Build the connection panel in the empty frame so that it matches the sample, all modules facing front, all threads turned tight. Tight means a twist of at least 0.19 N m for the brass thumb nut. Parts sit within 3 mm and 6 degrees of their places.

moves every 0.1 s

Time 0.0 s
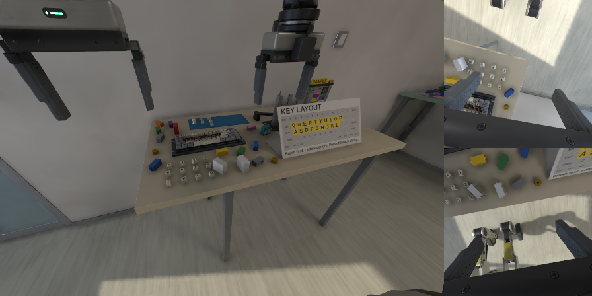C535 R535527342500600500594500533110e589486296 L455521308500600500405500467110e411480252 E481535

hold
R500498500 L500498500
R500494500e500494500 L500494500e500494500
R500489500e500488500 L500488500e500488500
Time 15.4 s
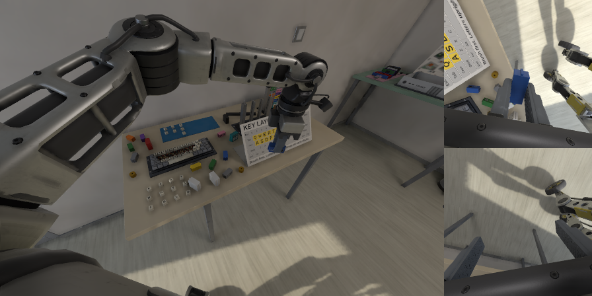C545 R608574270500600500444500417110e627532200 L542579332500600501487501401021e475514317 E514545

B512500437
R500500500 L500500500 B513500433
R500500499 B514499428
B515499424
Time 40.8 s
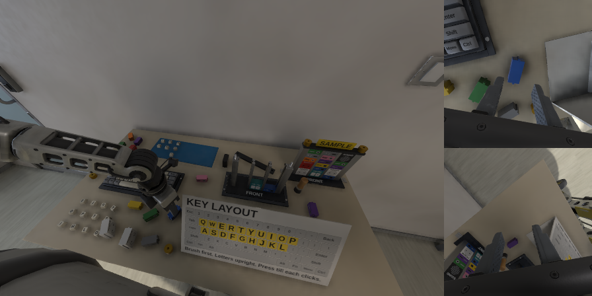C545 R608574271500600500444500417044e627530202 L457623303507600495580491441044e390532295 E514545

L499533501
L500529500
L500520500e505512503
L500510500e500508499
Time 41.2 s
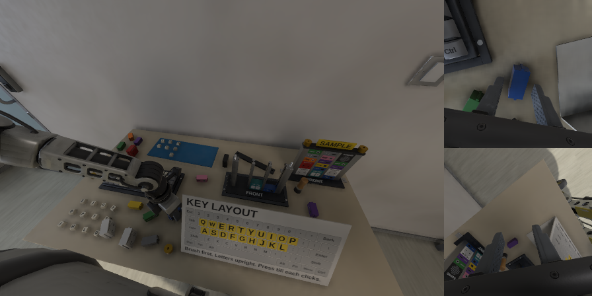C545 R608574271500600500444500417044e627530202 L457634303507600494580491441044e394538298 E514545

hold
hold
hold
L500500500500500500460
L500500500500500500460
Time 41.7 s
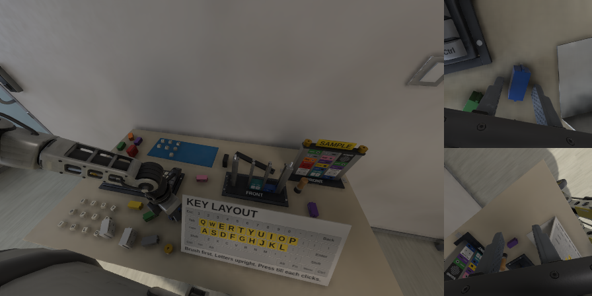C545 R608574271500600500444500417044e627530202 L457634303507600494580491441044e393539298 E514545

L500500500500500500460
L500500500500500500479
hold
L500500500
L500499500
L500492500
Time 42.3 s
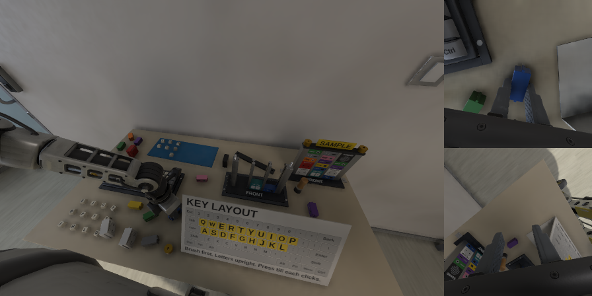C545 R608574271500600500444500417044e627530202 L457633303507600494580491441021e393539298 E514545

L500482500
L500468500
L500455500
L500443500
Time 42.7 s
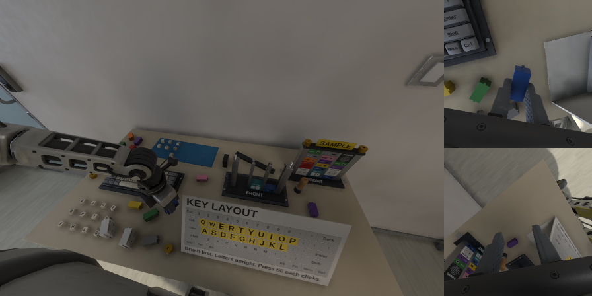C545 R608574271500600500444500417044e627530202 L457617303507600495580491441021e389534294 E514545

L500437500
Re500500500 L503435501500501500500e492479489
L507436502500503500500e499478497
L520441507500508501500
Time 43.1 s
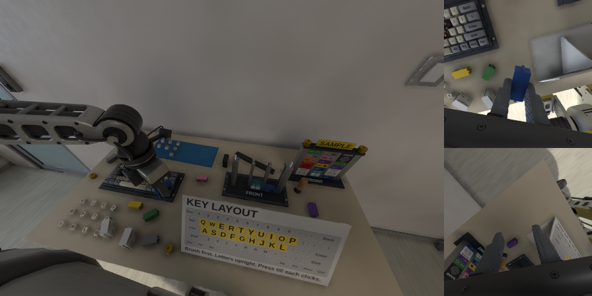C545 R608574271500600500444500417044e627530202 L459590304507600495578491438021e385525289 E514545

R500500500 L534450512500514501500
L548466518500518501500
L557481521501522501500
L562492522502524501500
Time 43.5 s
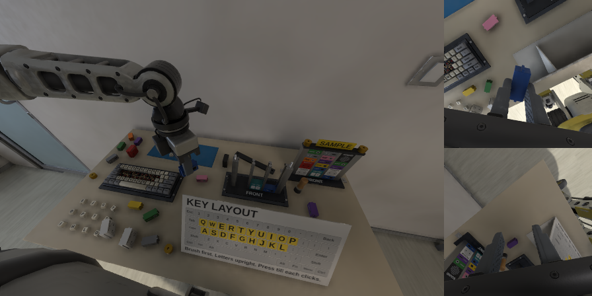C545 R608574271500600500444500417044e627530202 L480577312503600495557494418021e403516306 E514545

L563497523502524501500e566490535
L563499523502523500500e567494527
L563499524502524500500e565499520
L563500524502524499500e563501513
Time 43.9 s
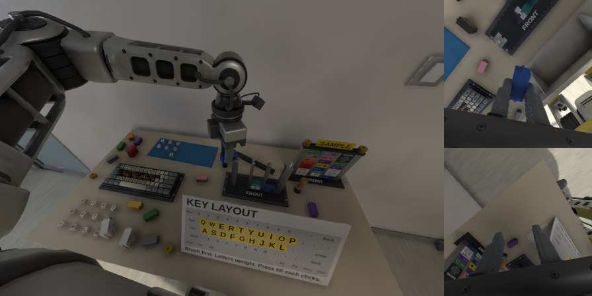C545 R608574271500600500444500417044e627530202 L507576321500600496525496403021e431514318 E514545

L563501524503524499500e563503507
L561505523503525499500
L555512521503526499500
L535524514502520499500
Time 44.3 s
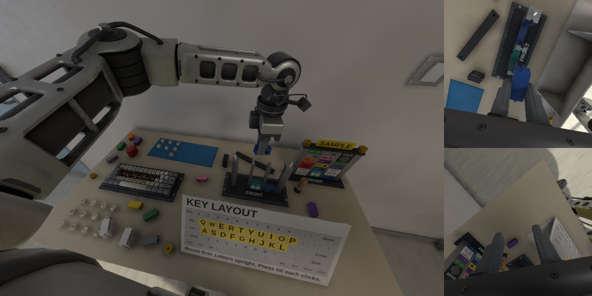C545 R608574271500600500444500417044e627530202 L531579330500600499489499401021e457517320 E514545

L514532506502513499500
L502530502501507499500
L499521501
L499511501
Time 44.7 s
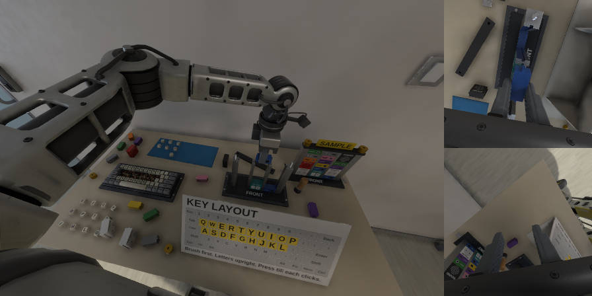C545 R608574271500600500444500417044e627530202 L532590331501600499480500402021e462523320 E514545

L500504501
hold
hold
L499503499501499501500
L499505499
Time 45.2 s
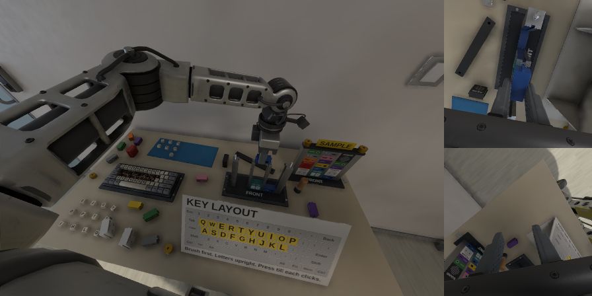C545 R608574271500600500444500417044e627530202 L532591331500600500481500402021e462524320 E514545

L500507499
L500507500
L500505500
hold
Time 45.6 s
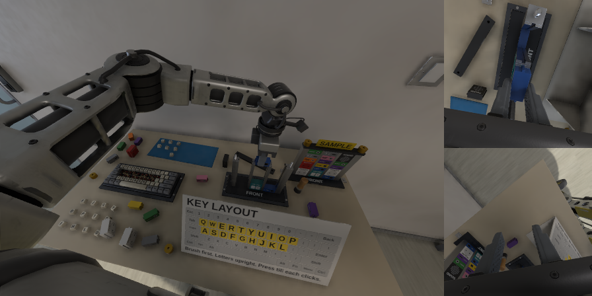C545 R608574271500600500444500417044e627530202 L532594331500600501482501402021e462525320 E514545

L500501500
hold
hold
hold
L500506500
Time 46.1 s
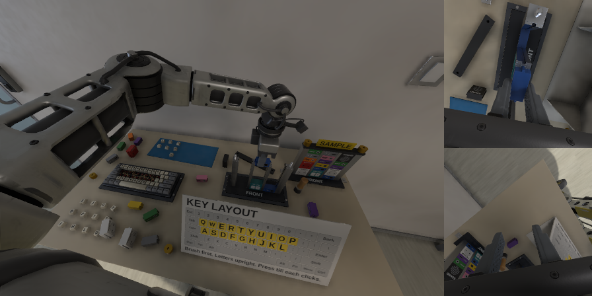C545 R608574271500600500444500417044e627530202 L532594331500600500482500402021e462525320 E514545

L500514500
L500525500
L500532500
L500533500
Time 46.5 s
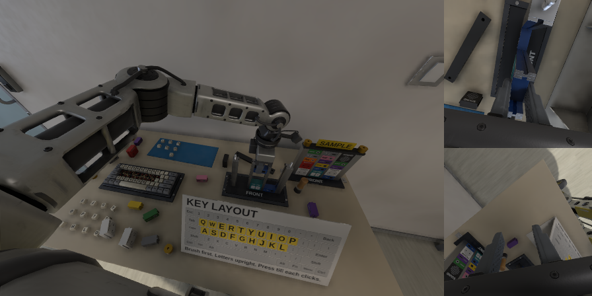C545 R608574271500600500444500417044e627530202 L532605331500600500482500402021e463530320 E514545

L500530500
L500523500
L500515500
L500507500
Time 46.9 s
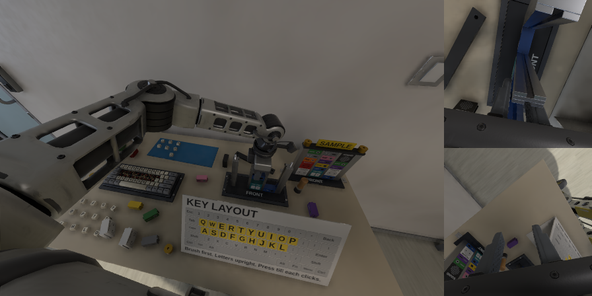C545 R608574271500600500444500417044e627530202 L532614331500600500482500402021e464536319 E514545

hold
hold
hold
L500500500500500500523
hold
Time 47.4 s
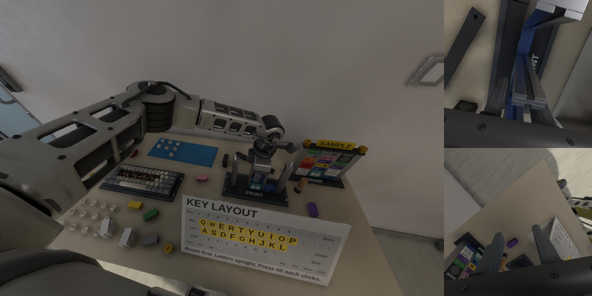C545 R608574271500600500444500417044e627530202 L532614331500600500482500402032e464536319 E514545

hold
hold
L500495500
L500488500
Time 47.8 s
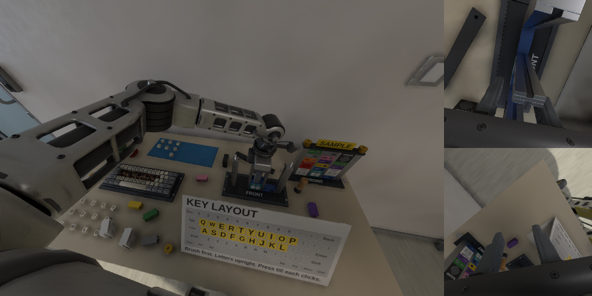C545 R608574271500600500444500417044e627530202 L532613331500600500482500402044e464536319 E514545

L500475500
L500460500
L500448501
L501439500
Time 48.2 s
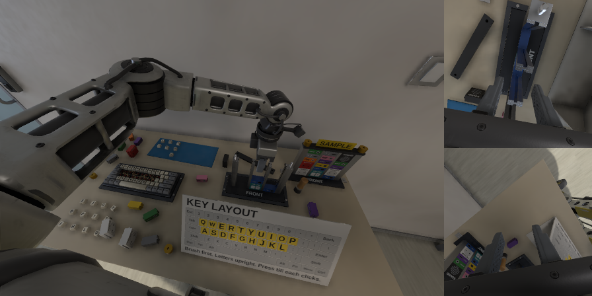C545 R608574271500600500444500417044e627530202 L532595331500600501482501402044e462528320 E514545

L493442506500495500500
L481453518500487501500
L469473531500478500500
L460494541500471500500
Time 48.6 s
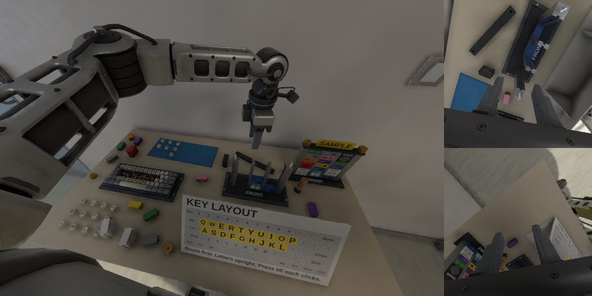C545 R608574271500600500444500417044e627530202 L523578340500600501505501400044e455517320 E514545

L454509545499468500500e470502502
L452516544499467500500
L450517541500467500500
L448517537501466501500
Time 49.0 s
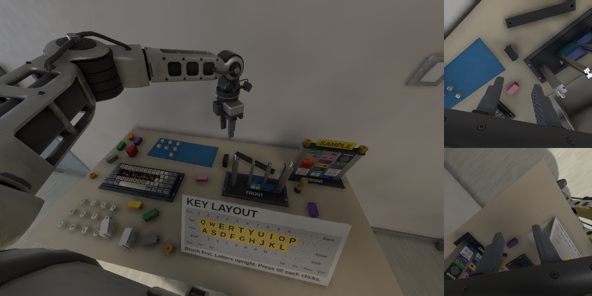C545 R608574271500600500444500417044e627530202 L501584359500600500552500415044e442520321 E514545

L445517532501465501500
L443518528500465500500
L441518524500465500500
L439517521500465500500
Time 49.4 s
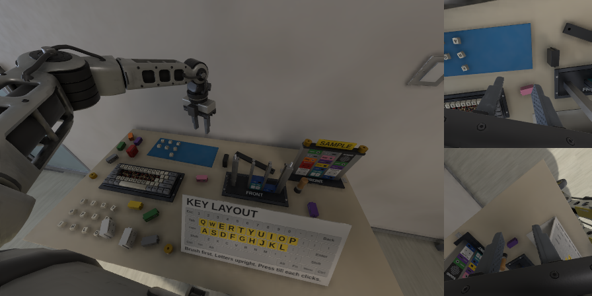C545 R608574271500600500444500417044e627530202 L476591370499600500588500453044e429524319 E514545

L439517517500465500500
L438517515500465500500
L441517513500467500500
L446515510501470500500e480504493
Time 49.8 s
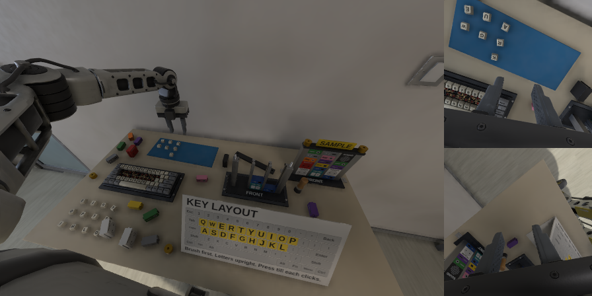C545 R608574271500600500444500417044e627530202 L450599376500600499600500502044e417528315 E514545

L457512507500476501500
L471507504500484501500
L484505502500491500500
hold
